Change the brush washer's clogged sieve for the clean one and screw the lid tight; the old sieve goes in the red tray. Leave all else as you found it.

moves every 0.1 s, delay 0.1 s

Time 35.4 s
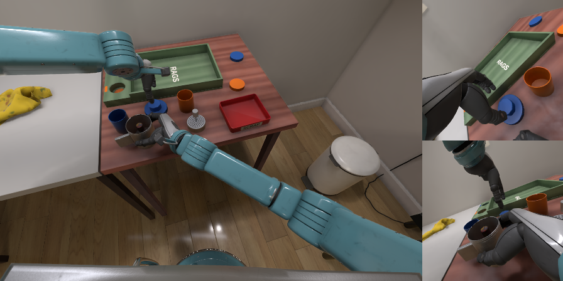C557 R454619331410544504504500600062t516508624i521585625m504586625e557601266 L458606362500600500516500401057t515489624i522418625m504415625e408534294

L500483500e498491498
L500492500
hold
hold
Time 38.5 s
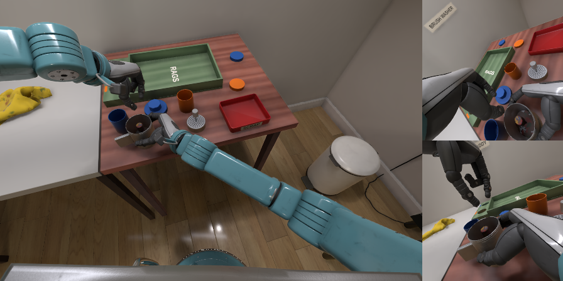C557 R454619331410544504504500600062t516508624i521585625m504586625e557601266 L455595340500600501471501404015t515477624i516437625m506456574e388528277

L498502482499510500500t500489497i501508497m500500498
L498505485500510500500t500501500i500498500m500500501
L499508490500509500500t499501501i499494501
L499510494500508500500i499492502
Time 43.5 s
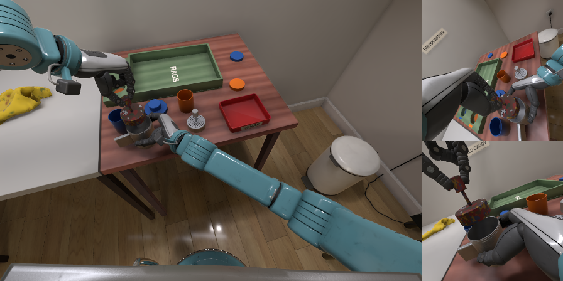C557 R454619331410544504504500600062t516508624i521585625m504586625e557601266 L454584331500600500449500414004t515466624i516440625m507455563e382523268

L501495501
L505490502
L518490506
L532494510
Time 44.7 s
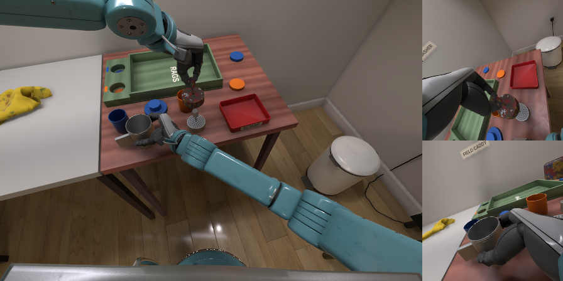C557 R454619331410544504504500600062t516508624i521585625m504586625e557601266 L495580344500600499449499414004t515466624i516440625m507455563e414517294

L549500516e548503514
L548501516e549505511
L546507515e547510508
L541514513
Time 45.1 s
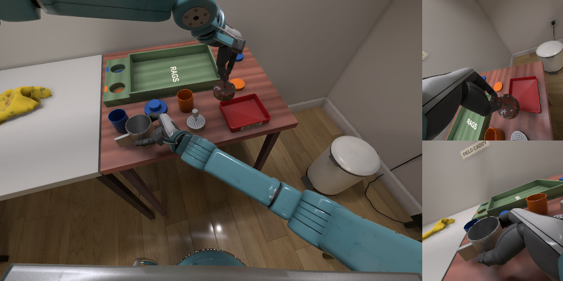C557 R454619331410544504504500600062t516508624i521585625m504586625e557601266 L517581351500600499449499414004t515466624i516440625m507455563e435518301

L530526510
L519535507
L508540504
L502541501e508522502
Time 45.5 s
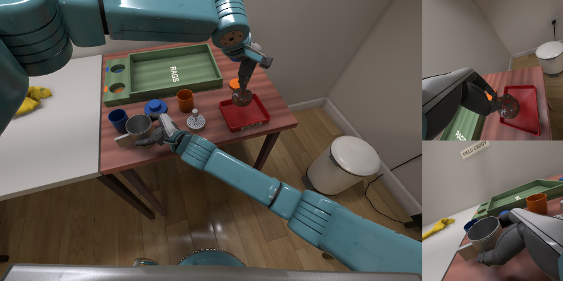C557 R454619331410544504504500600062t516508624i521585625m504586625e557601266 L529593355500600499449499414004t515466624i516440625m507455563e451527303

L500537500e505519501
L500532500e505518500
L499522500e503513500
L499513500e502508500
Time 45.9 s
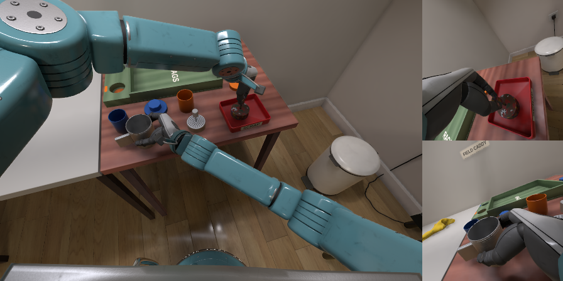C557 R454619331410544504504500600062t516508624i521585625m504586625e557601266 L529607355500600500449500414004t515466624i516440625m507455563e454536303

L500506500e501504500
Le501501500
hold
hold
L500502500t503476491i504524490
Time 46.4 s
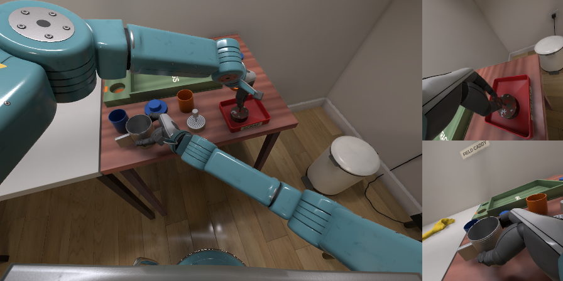C557 R454619331410544504504500600062t516508624i521585625m504586625e557601266 L529611355500600500449500414004t515466624i516440625m507455563e454538303

Lt501492498i501508498
Lt500501500i499500500
Lt500501500i499499500
Lt500502500i499499500
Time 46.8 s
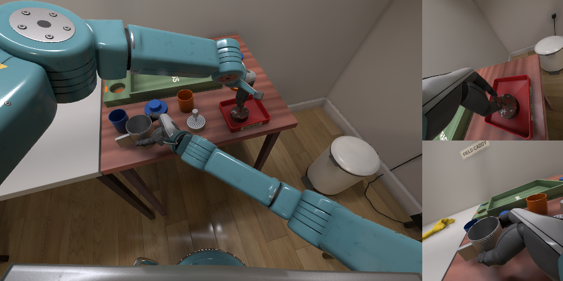C557 R454619331410544504504500600062t516508624i521585625m504586625e557601266 L529611355500600500449500414006t515468625i516439626m507455563e454538303

L499500500t500502499i499498499
L499494500t500506500i499495499m500500502
L500487500t500507500i499492499
L500478500t500505500i500495500m500501507
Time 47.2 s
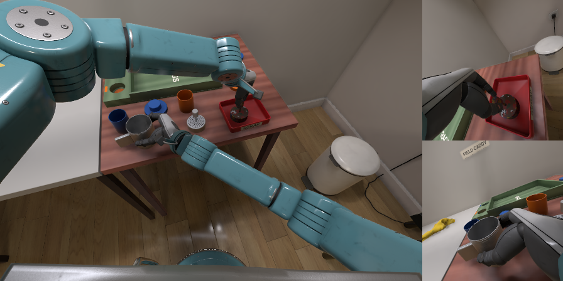C557 R454619331410544504504500600062t516508624i521585625m504586625e557601266 L529610355500600500449500414012t515472624i515435625m507455563e454538303

L497471499t500502500m500503506
L485472497m500502505e480478500
L473477494m500501504e471477500
L461487491m500500502
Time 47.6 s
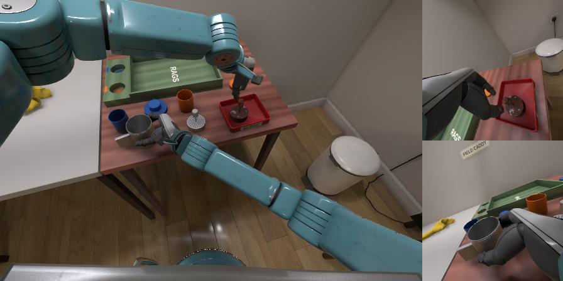C557 R454619331410544504504500600062t516508624i521585625m504586625e557601266 L524598354500600500449500414016t515475624i515431625m507457570e449531303

L454496489m500500502
L452500488m500500502
L453501488e456493490
L458504490m500499502
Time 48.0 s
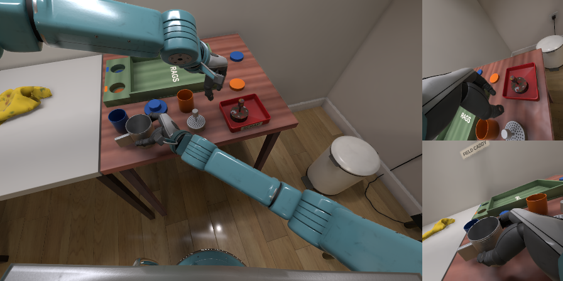C557 R454619331410544504504500600062t516508624i521585625m504586625e557601266 L505596349500600500449501414016t515475624i515431625m507458573e430526301

L466508492
L480511495
L493510498
L499507500
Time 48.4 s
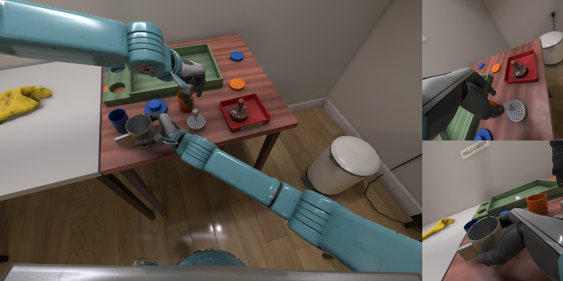C557 R454619331410544504504500600062t516508624i521585625m504586625e557601266 L493600346500600500449500414016t515475624i515431625m507457574e417526297

L500504500
hold
hold
hold
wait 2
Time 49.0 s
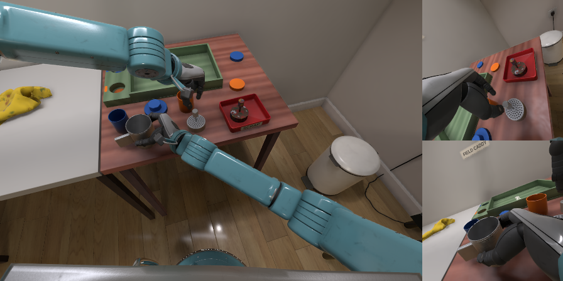C557 R454619331410544504504500600062t516508624i521585625m504586625e557601266 L492601346500600500449500414016t515475624i515431625m507457574e417527298

L500506499
L501513498
L501518498
L500519499e503509502
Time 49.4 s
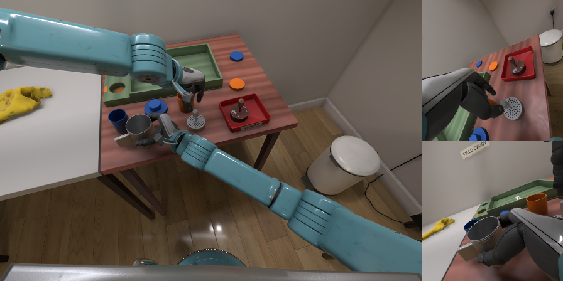C557 R454619331410544504504500600062t516508624i521585625m504586625e557601266 L493604346500600500449500414016t515475624i515431625m507457574e417529298

L500516499
L500511500
L500507500
L500504500
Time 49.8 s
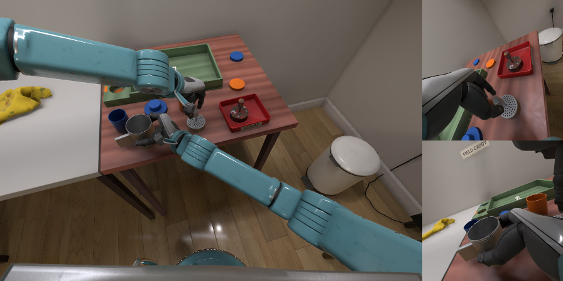C557 R454619331410544504504500600062t516508624i521585625m504586625e557601266 L493611345500600500449500414016t515475624i515431625m507457574e418533299

hold
hold
L500500500
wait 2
Lt500495500i500505500
hold
Li500505500
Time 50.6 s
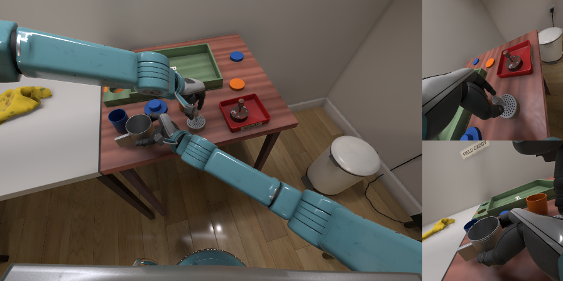C557 R454619331410544504504500600062t516508624i521585625m504586625e557601266 L493612345500600500449500414015t515474624i515432625m507457574e418533299

Lt500496500i500505500
Lt500496500i500505500
Li501505500
Lt499500500i500501500
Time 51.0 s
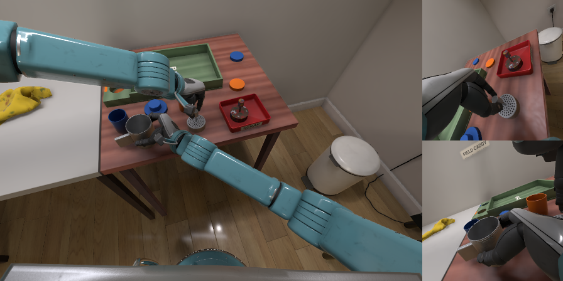C557 R454619331410544504504500600062t516508624i521585625m504586625e557601266 L493612345500600500449500414007t515469624i515438626m507457574e418533299

Lt500495498i501506498m500500499
Lt501490497i501510496m500500497
Lt502487496i502513495
L500496500m500500497
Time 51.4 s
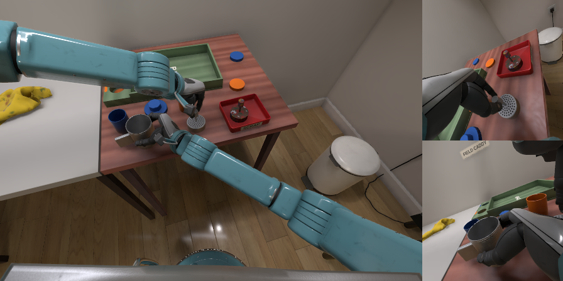C557 R454619331410544504504500600062t516508624i521585625m504586625e557601266 L493612345500600500449500414005t515468624i516440625m507457572e418533299

L500490500t501487496m500500497
L500480500m500500497
L500470500m500500497
L499463500e496475495
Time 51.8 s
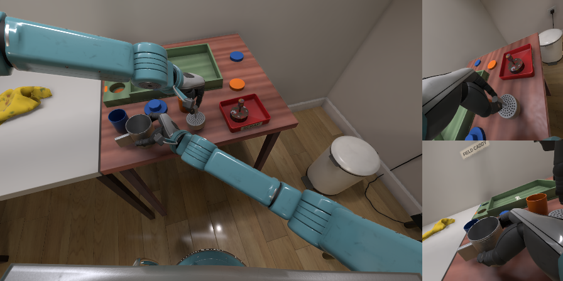C557 R454619331410544504504500600062t516508624i521585625m504586625e557601266 L493606345500600500449500414004t515468624i516441625m507456569e417531298

L498460498m500500497e494473493
L490461496e488477490
L480464493m500500497e478481485
L468472488e469485480
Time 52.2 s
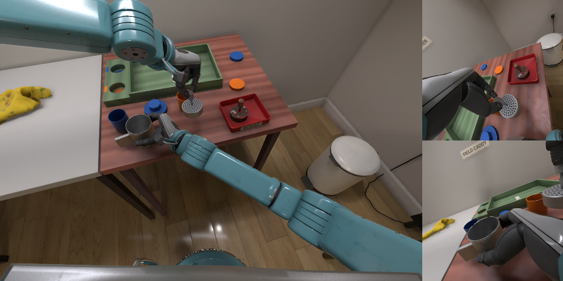C557 R454619331410544504504500600062t516508624i521585625m504586625e557601266 L489589344500600500449500414005t515468624i516441625m507456566e414520295

L458483484m500499498e461492473
L451493482e458499469
L448498481
L451502482
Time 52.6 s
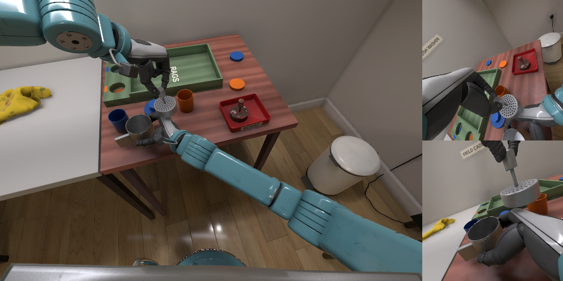C557 R454619331410544504504500600062t516508624i521585625m504586625e557601266 L471582337500600500449501414005t515468624i516441625m507455564e398517284

L455506484
L468510488
L484512494
L495510498
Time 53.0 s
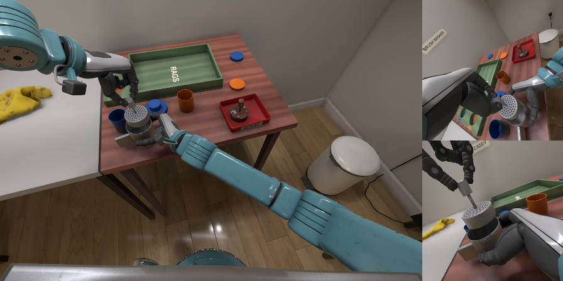C557 R454619331410544504504500600062t516508624i521585625m504586625e557601266 L454585331501600500449501414005t515468624i516441625m507455564e383522270

L499506500
L500503500
hold
hold
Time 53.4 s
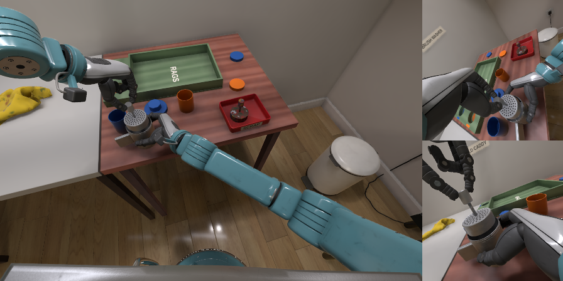C557 R454619331410544504504500600062t516508624i521585625m504586625e557601266 L454588331500600500449500414005t515468624i516441625m507455564e383524269

hold
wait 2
L500504501
L500509502e501499503
L500514501
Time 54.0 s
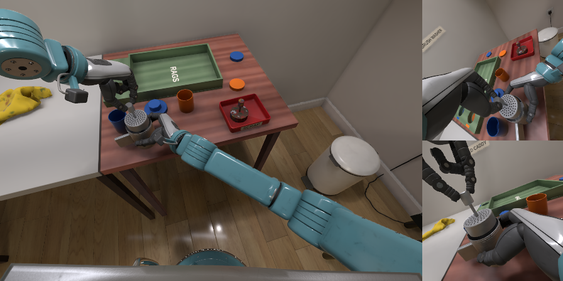C557 R454619331410544504504500600062t516508624i521585625m504586625e557601266 L454589331500600500449500414005t515468624i516441625m507455564e383524269

L500517500
L500524500t503487496i502511497m500500499
L500529500
L500531500
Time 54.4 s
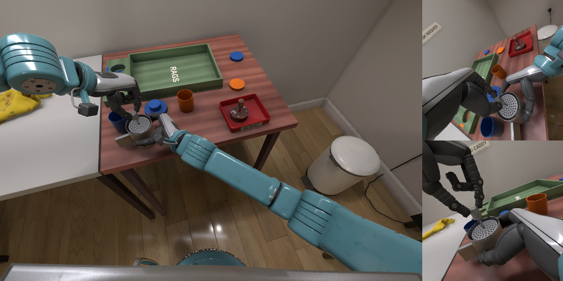C557 R454619331410544504504500600062t516508624i521585625m504586625e557601266 L453598331500600500449500414005t516468624i516440625m507455563e383526271

L500528500
L500520500
L500512500
L500506500
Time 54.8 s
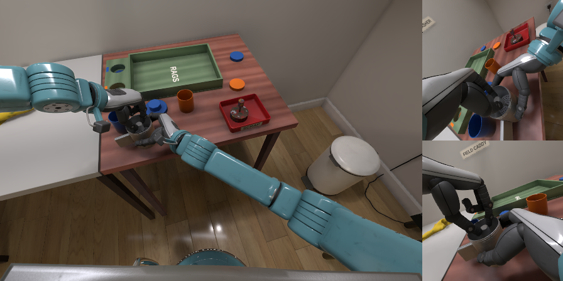C557 R454619331410544504504500600062t516508624i521585625m504586625e557601266 L454609331500600500449500414005t517468624i516440625m507455563e384532273

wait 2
Lt500494498i500506498
Lt500499500i500500501
Lt500501500i500499500
Lt500501500i500498500
L500500500t500502500i500498499
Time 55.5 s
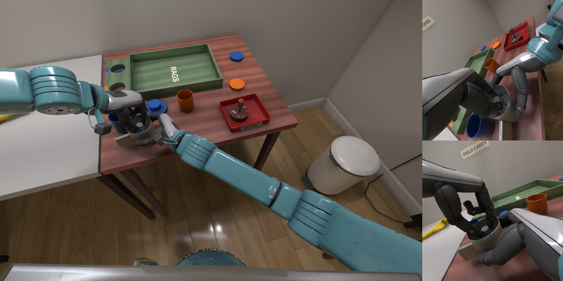C557 R454619331410544504504500600062t516508624i521585625m504586625e557601266 L454609331500600500449500414007t516469624i516439626m507455563e384533274

L500498500t500502500i500498500
L500494500t500502500i500498500
L500489500t500501500i500497500m500500502e499491498
L500482500
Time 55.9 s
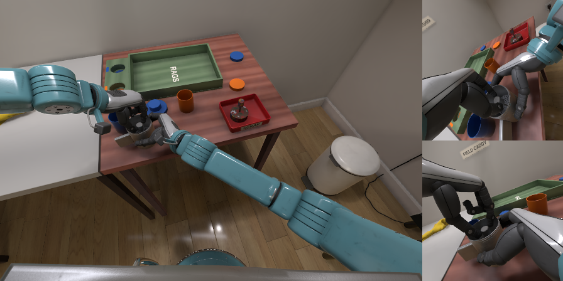C557 R454619331410544504504500600062t516508624i521585625m504586625e557601266 L453609331500600500449500414010t516471624i516437626m507455563e384532273

L501477499t499500500m499500506
L500480499m499500506
L500486500i499500500m500501504
L500492500m500500502
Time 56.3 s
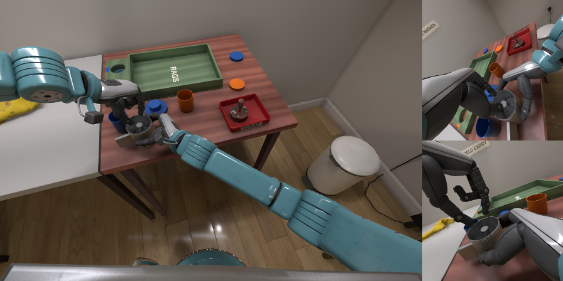C557 R454619331410544504504500600062t516508624i521585625m504586625e557601266 L453600331500600500449500414012t516472624i516434625m506456568e384528272

Lm500500502
hold
Lm500500502
Lm500501503
Lt500505501i500494501m500500506
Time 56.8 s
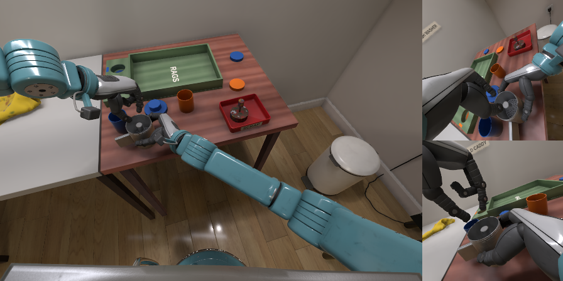C557 R454619331410544504504500600062t516508624i521585625m504586625e557601266 L453598331500600500449500414011t515472624i515434625m506456571e383527271

Lt499517502i501481502m499499521
Lt500530501i504469500m497471545
Lt500534498i503470498m497448546
Lt501526497i505478497m499446530
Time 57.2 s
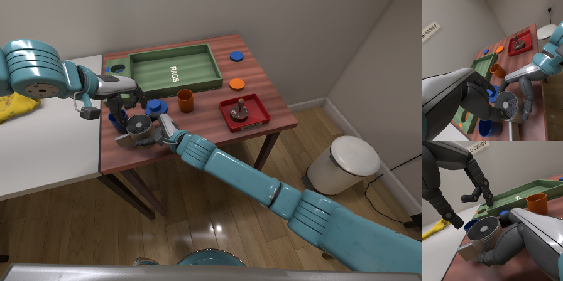C557 R454619331410544504504500600062t516508624i521585625m504586625e557601266 L453598331500600500449500414050t515493626i517410627m504445608e383527271

Lt500514497m500462508
Lm501481500
hold
hold
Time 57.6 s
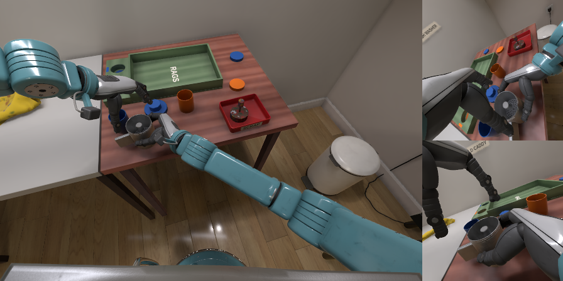C557 R454619331410544504504500600062t516508624i521585625m504586625e557601266 L454598331500600500449500414096t515512623i521395625m504396625e383527271

hold
L501498504500498500500t500496501i500501500m500501500
L501496510500494500500t500488502i500507501m500507500
L503497520500490500500t500483501i500511500m500512500
L504499529500486500500m500512500
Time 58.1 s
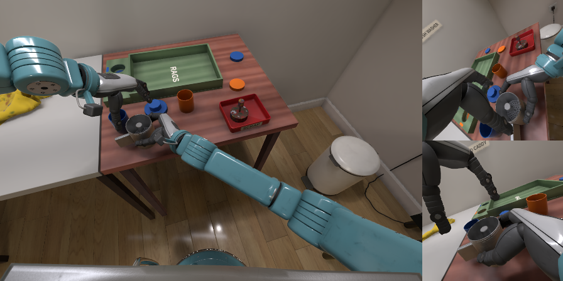C557 R454619331410544504504500600062t516508624i521585625m504586625e557601266 L454598333500600500452500412095t515508624i521400626m504396625e384527273

L505500534500484500500t500489500i500504498m500512500e521495523
Rt503534494i498478497m501488500 L505500536501484500500i500506499m500512500
L504501535501484500500t500497500i500505500m500507500
L504504533500483500500t500493500m500499500
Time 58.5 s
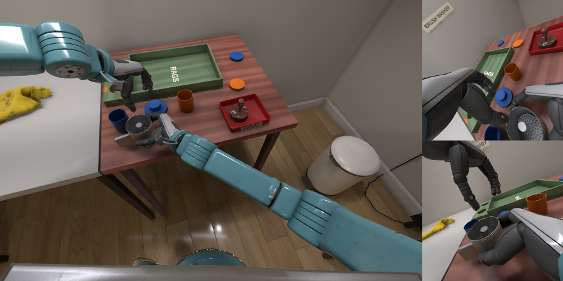C557 R454619331410544504504500600062t516508624i521585625m504586625e557601266 L455597345500600500470500405069t515493624i521408625m504410625e393526282

L504509528500483500500t500498500i500502500m500502500
L503515522501484500500t500497500i500505500m500504500
L501520515501484501500
L501523509501485501500t500497500i500502500m499500500e519510513
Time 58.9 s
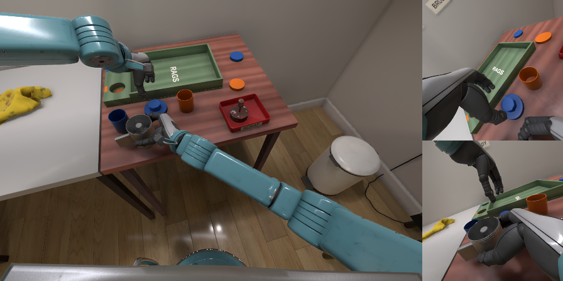C557 R454619331410544504504500600062t516508624i520585625m505586626e557601266 L457601359501600500498500400058t515488624i521414625m504415625e403529290

L501519505501489500500t501491499i500504500m500501500
L500513501500494500500t500499500i500502500m500501500
L499507500500497500500t500503500
hold
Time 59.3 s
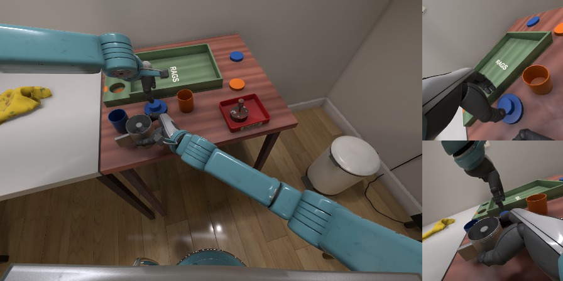C557 R454619331410544504504499600062t516508624i520585625m505586626e557601266 L457609362500600500515500401049t515483624i521419625m504417625e408533294

L501501500500499500500
hold
hold
hold
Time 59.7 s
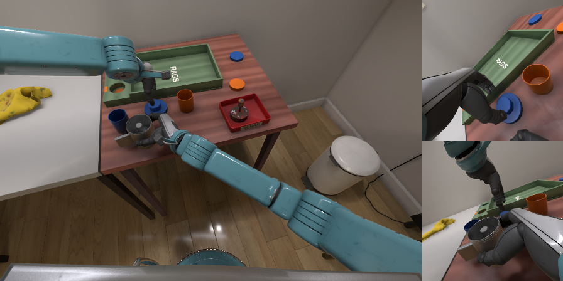C557 R454619331410544504504499600062t516508624i520585625m505586626e557601266 L458610362500600500517500401054t515488624i521419625m504418625e409533294

hold
L499503500500496500500
L499507501500492500500
L500512501500488500500
L499516501500486500500
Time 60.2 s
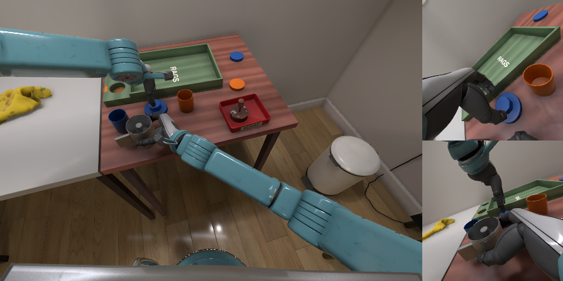C557 R454619331410544504504499600062t516508624i520585625m505586626e557601266 L457612362500600500524500403054t515488624i521419625m504418625e410534295

L499518500500491500500
L499517500500496500500
L500515500
L500512500
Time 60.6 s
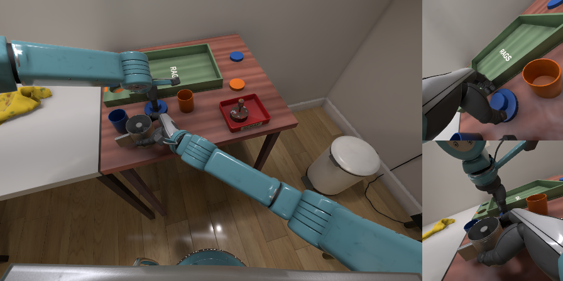C557 R454619331410544504504499600062t516508624i520585625m505586626e557601266 L457619362500600500536500407054t515488624i521419625m504418625e414539297

L500506501
hold
Ri500478497m500488498 L499502501
Lm500497500
Lm500496500
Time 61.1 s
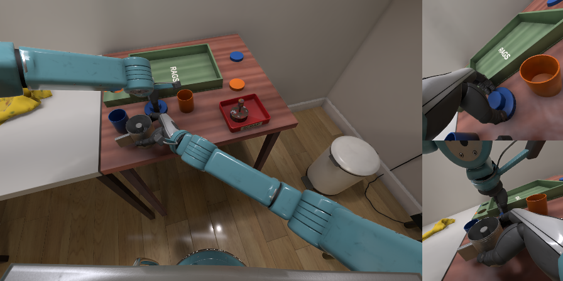C557 R454619331410544504504499600062t516508624i520585625m505586626e557601266 L457621362500600501536501407053t515488624i521419625m504421625e414541297

hold
Lm500495501
hold
Lt500497500i501503500m500500501
Lt500495500i501505500m500504500
Lt500495500i500505500m500505500
L500501500t500495500i500505500m500505500
Lt500496500i500505500m500505500
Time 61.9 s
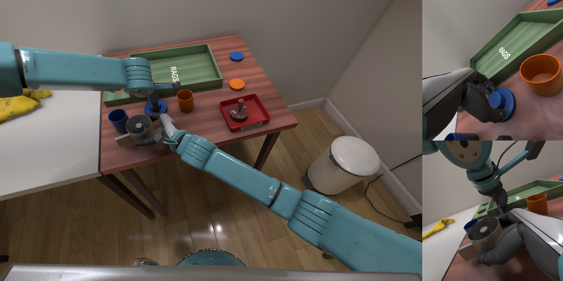C557 R454619331410544504504500600062t516508624i521584625m504586626e557601266 L457622362500600500536500407046t515484624i521423625m504424625e414541297

Lt500496500i500505500m500505500
Lt500496500i500505500m500505500
Lt500501500i500505500m500502500
Lt500497500i500502500
